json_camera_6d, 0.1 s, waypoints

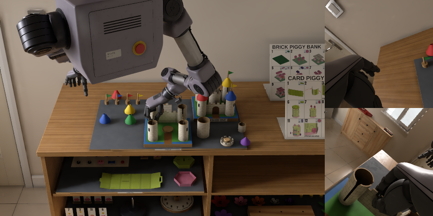R -44 58 2133, -10 86 51, -99 -2 -15, 0, tips 15 40 124, 21 54 125, 5 52 125, -12 42 56, -28 40 52. L -391 -93 2219, 1 86 52, 51 44 -74, 96, tips 15 12 123, 26 -105 124, 5 -106 125, -16 -106 122, -40 -102 103. Base. Camera 1251, -1 -86 -52
{"right": {"position": [-0.044, 0.058, 2.133], "rotation": [0.116, 0.514, -0.850, -0.988, -0.025, -0.150], "gripper": 0.000, "thumb": [0.015, 0.040, 0.124], "index": [0.021, 0.054, 0.125], "middle": [0.005, 0.052, 0.125], "ring": [-0.012, 0.042, 0.056], "little": [-0.028, 0.040, 0.052]}, "left": {"position": [-0.391, -0.093, 2.219], "rotation": [0.859, -0.272, 0.434, 0.513, 0.441, -0.737], "gripper": 0.096, "thumb": [0.015, 0.012, 0.123], "index": [0.026, -0.105, 0.124], "middle": [0.005, -0.106, 0.125], "ring": [-0.016, -0.106, 0.122], "little": [-0.040, -0.102, 0.103]}, "base": [0.000, 0.000, 0.000]}

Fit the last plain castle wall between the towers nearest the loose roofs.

{"right": {"position": [-0.044, 0.068, 2.139], "rotation": [0.113, 0.514, -0.850, -0.990, -0.016, -0.141], "gripper": 0.000, "thumb": [0.017, 0.051, 0.119], "index": [0.021, 0.047, 0.123], "middle": [0.005, 0.046, 0.122], "ring": [-0.011, 0.041, 0.057], "little": [-0.027, 0.039, 0.053]}, "left": {"position": [-0.390, -0.093, 2.219], "rotation": [0.858, -0.273, 0.434, 0.513, 0.440, -0.737], "gripper": 0.096, "thumb": [0.015, 0.012, 0.123], "index": [0.026, -0.105, 0.124], "middle": [0.005, -0.106, 0.125], "ring": [-0.016, -0.106, 0.122], "little": [-0.040, -0.102, 0.103]}, "base": [0.000, 0.000, 0.000]}
